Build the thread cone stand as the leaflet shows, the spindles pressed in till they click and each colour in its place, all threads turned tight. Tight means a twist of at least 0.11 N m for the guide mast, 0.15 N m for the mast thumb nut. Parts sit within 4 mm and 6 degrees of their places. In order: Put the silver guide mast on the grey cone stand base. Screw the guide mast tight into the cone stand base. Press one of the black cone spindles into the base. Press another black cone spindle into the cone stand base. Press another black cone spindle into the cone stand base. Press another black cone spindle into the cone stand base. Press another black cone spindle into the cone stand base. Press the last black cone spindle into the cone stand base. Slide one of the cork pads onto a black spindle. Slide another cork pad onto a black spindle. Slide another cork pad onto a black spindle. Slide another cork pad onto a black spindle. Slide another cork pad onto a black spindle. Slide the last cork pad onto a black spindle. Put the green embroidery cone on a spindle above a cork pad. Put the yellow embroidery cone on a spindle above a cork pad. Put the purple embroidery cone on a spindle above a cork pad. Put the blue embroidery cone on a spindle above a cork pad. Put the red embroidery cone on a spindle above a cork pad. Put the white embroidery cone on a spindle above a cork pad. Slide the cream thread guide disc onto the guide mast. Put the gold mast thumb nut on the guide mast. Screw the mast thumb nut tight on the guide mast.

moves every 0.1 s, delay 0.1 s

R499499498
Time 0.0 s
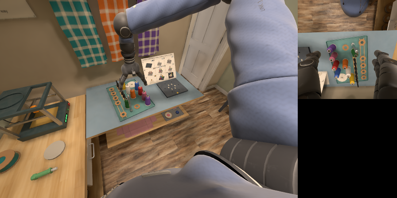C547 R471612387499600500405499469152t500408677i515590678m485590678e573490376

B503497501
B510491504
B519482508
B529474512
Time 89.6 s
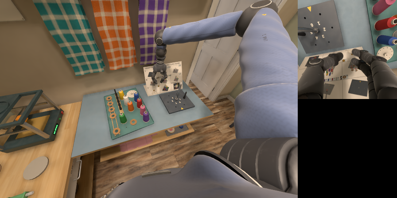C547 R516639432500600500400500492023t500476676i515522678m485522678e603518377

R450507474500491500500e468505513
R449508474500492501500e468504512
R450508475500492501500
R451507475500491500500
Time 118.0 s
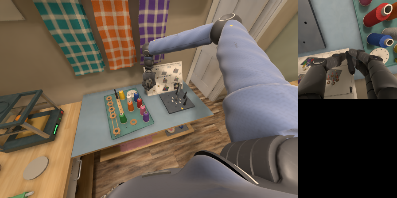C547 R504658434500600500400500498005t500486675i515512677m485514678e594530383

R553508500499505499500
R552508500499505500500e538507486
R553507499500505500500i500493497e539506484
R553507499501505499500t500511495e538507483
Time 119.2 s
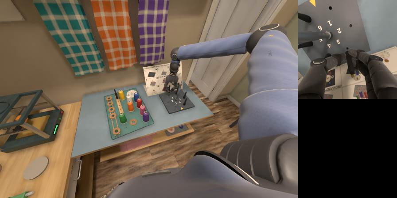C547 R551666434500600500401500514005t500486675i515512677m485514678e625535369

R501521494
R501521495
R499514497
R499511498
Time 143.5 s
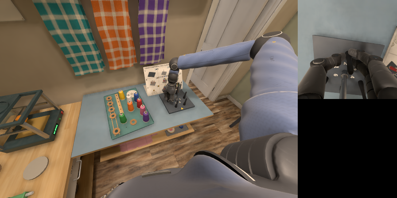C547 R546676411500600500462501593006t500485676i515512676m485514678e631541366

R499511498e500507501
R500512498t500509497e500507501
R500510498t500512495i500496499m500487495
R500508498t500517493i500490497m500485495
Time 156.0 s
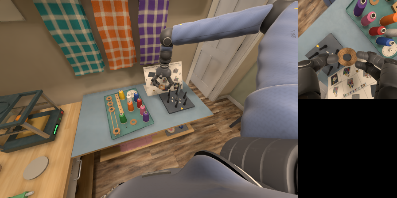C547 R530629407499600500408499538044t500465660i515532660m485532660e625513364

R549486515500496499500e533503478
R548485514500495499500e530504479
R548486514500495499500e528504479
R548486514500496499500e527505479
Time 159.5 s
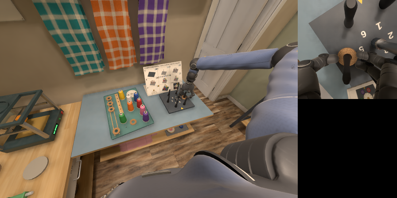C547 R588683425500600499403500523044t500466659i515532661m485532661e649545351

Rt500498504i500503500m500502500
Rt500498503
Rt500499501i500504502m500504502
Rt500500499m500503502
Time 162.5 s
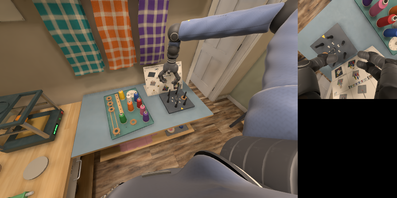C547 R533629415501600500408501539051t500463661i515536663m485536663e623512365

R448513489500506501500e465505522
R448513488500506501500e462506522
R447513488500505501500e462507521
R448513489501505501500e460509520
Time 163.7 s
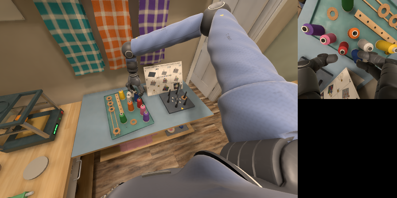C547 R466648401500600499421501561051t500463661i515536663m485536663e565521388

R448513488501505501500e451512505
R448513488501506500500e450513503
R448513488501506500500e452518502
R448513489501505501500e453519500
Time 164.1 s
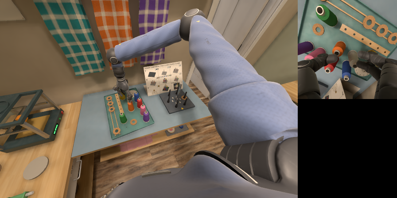C547 R443654397501600500427501568051t500463661i515536663m485536663e543527389

R449516489501505501500e453519498
R450518489501505501500e453521496
R453523489500505501500e454522494
R458530490
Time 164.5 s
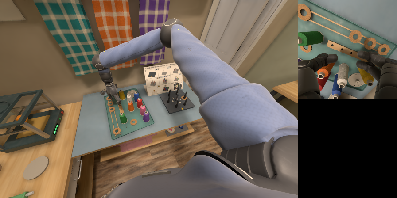C547 R422663393500600499432501573051t500463661i515536663m485536663e522535387

R465534492501502501500
R478533495
R490526497
R498513499
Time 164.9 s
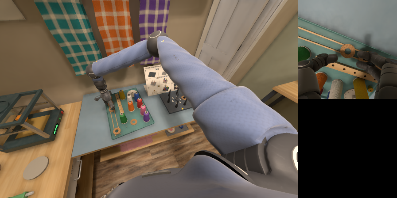C547 R412677391500600499434501575051t500463661i515536663m485536663e511546385

R501503499
hold
hold
hold
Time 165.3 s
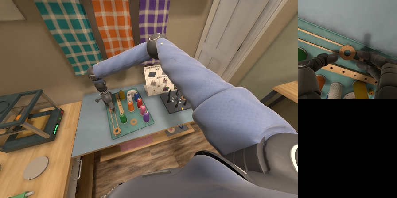C547 R412678391499600500433500575051t500463661i515536663m485536663e511546385

hold
R500500499
hold
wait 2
R500509498
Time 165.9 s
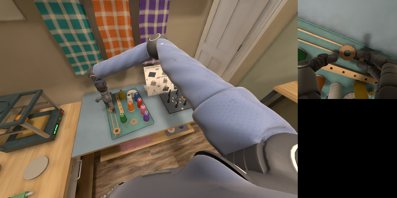C547 R412678391499600500433500575051t500463661i515536663m485536663e511547385

R500519498e494512499
R500520498
R499513499
R500508498
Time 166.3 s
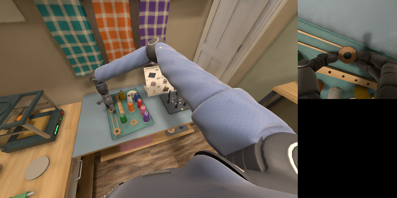C547 R412688391500600500434500575051t500463661i515536663m485536663e509553385

hold
R500499499
Rt500505497i500496497m500495497
hold
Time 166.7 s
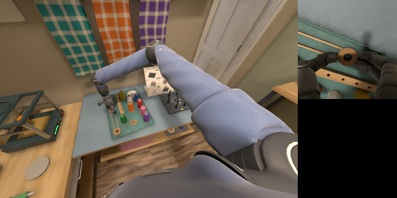C547 R412689391499600500434500575050t500463661i515536663m485536663e509554385

Rt500504498i500496498m500495498
Rt500498501i500499500m500497500
Rt500503500i500495498m500495498
Rt500511497i500490496m500490496
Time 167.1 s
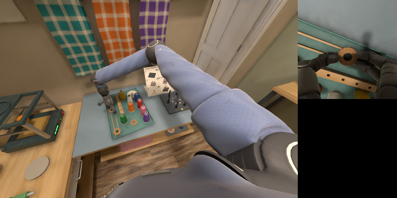C547 R412689391499600500433500575044t500465659i515532660m485532660e510554385

Rt500517493i500486494m500487494
Rm500487495
R500489499t500517492
R501473499t500517491
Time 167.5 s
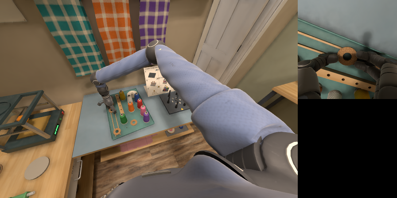C547 R412688391499600500433500575044t500465660i515532660m485531660e510553385

R506459501i500486495e509475501
R514453505e516469503
R523455509
R532459513499501499500
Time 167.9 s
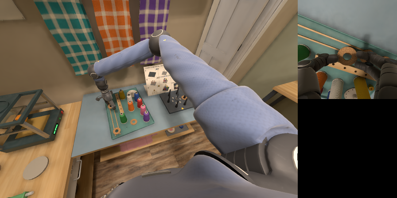C547 R416669393499600501433499575043t500465660i515532660m485531660e519538387

R539470515499503499500
R543476518500503499500e539485505
R546482520500503499500e542486504
R546486519499503499500e543489503
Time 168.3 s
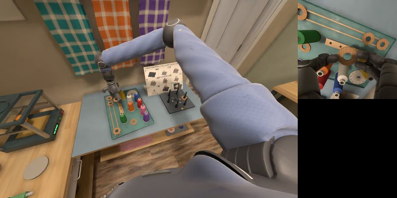C547 R434657400499600501436499577043t500465660i515532660m485531660e537530389

R547487519499504500500e543493502
R547488519500504499500e543496501
R547489520500503499500e541495499
R547489520500503500500e541493497
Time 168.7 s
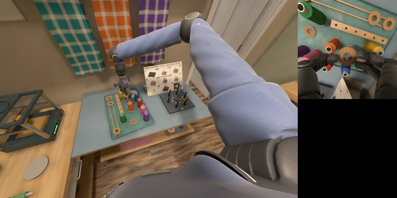C547 R454652409500600500440499580043t500465660i515532660m485531660e557527389

R547489519500503500500
R547488519500503499500
R547488520500503499500
R547489520500504499500e536495493
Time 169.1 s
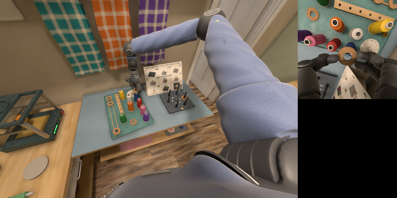C547 R478647419499600500444499583043t500465660i515532660m485531660e575524387

R547489519500504499500e534494492
R546488519500503499500e535496491
R547488519500503500500e535498490
R547488519500503500500e532498490
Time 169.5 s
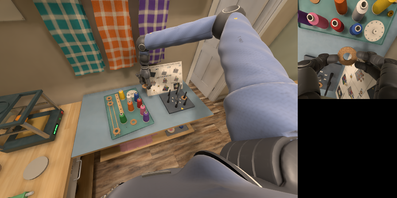C547 R496643427499600500448500586043t500465660i515532660m485531660e591521382

R548488520500503499500e529498490
R547488519500504499500e527499490
R548489517500504499500e528500489
R548488515500503500500e528499488
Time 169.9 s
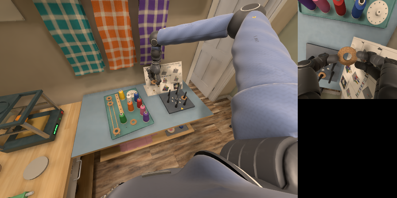C547 R517639436500600500453500588043t500465660i515532660m485531660e605520377

R549488513500503500500e528499487
R550488510500503499500e528500486
R551488507501503499500e529501485
R551488503501504499500e531502483
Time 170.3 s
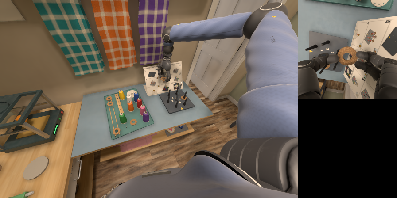C547 R539634442499600500457500590043t500465660i515532660m485531660e619519369

R551491498500504499500e531503482
R551495495500503499500e531505481
R547507493500502499500e528510483
R540523494500502500500e522516488
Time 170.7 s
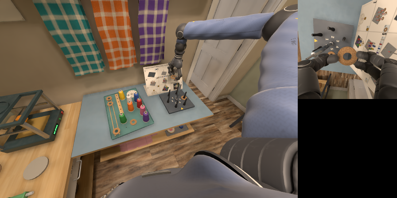C547 R561632441500600500461500592043t500465660i515532660m485531660e633521361

R527537496
R514546498
R504545498500500499500
R500537498e495516507
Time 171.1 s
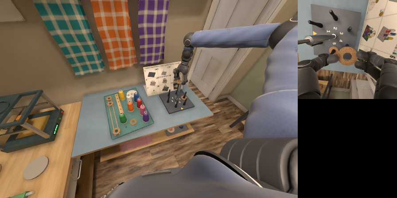C547 R572652440500600499463501593043t500465660i515532660m485531660e636530360

R499522498
hold
R499499498
hold
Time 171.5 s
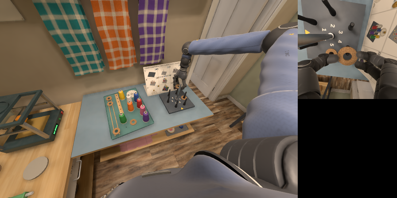C547 R572658440500600500463500593043t500465660i515532660m485531660e635532361

hold
hold
hold
hold
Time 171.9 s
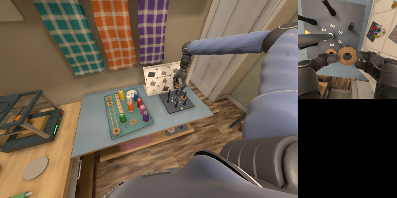C547 R572658440500600500463500593043t500465660i515532660m485531660e635532361

hold
R499513500
R500530501
R501540501e490519510
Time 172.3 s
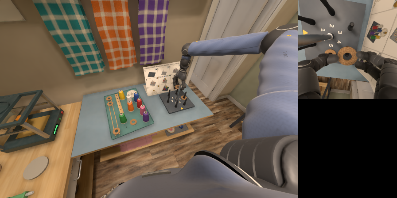C547 R572665441500600499463501593043t500465660i515532660m485531660e634535363

R500540500
R499532499e498523504
R500523498e502525501
R500516498
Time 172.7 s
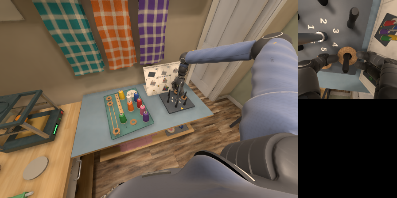C547 R572680440500600499463501593043t500465660i515532660m485531660e632543365

R500512499t500514493i500489496m500490497
R499506499t500505498i500496499m500497499
R499501499t500499501i500501500m500501500
R499499499t500498504i500502500m500502500
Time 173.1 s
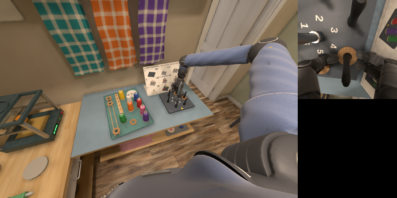C547 R572683441500600500463500593044t500465660i515532660m485531660e632546365

Rt500499503i500503500m500503500
Ri500504502m500504501
Rt500499500
Rm500502501
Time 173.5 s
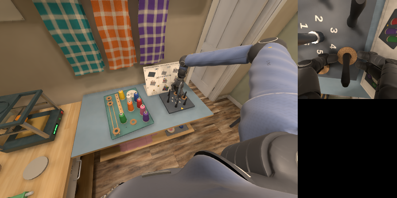C547 R572684441500600500463500593050t500463662i515536662m485535661e632546365

hold
Rt500500499
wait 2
Rt500500501
Rt500500499m500501501
R500498498t500500499
R500498498
hold
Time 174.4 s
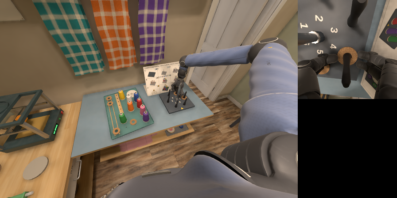C547 R572684440500600500463500593050t500463661i515536662m485536662e632546365

Rt500499500
hold
R499495499
R500480499
R500463498
R499451498e506480494
